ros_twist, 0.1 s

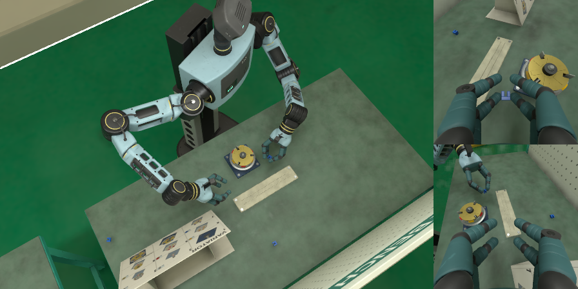R 333 -387 208, 44 63 -64, 82 -58 0, 26, tips 19 -21 131, 19 21 131, -19 21 131, -19 -21 131. L 392 -135 105, -1 -70 -71, -100 2 -1, 12, tips 18 14 131, 19 -14 131, -19 -15 132, -19 15 132. Base. Camera 545 -674 1463, -25 31 -92, 80 60 -2

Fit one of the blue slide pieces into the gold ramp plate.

right_twist: {linear: {x: 0.000, y: 0.000, z: 0.000}, angular: {x: 0.00, y: 0.00, z: 0.00}}
right_gripper: {position: 0.026}
right_thumb: {thumb_x: 0.000, thumb_y: 0.000, thumb_z: 0.000}
right_index: {index_x: 0.000, index_y: 0.000, index_z: 0.000}
right_middle: {middle_x: 0.000, middle_y: 0.000, middle_z: 0.000}
right_ring: {ring_x: 0.000, ring_y: 0.000, ring_z: 0.000}
left_twist: {linear: {x: -0.171, y: -0.136, z: 0.051}, angular: {x: 0.00, y: -0.02, z: 0.32}}
left_gripper: {position: 0.012}
left_thumb: {thumb_x: 0.000, thumb_y: 0.000, thumb_z: 0.000}
left_index: {index_x: 0.000, index_y: 0.000, index_z: 0.000}
left_middle: {middle_x: 0.000, middle_y: 0.000, middle_z: 0.000}
left_ring: {ring_x: 0.000, ring_y: 0.000, ring_z: 0.000}
cmd_vel: {linear: {x: 0.000, y: 0.000}, angular: {z: 0.00}}
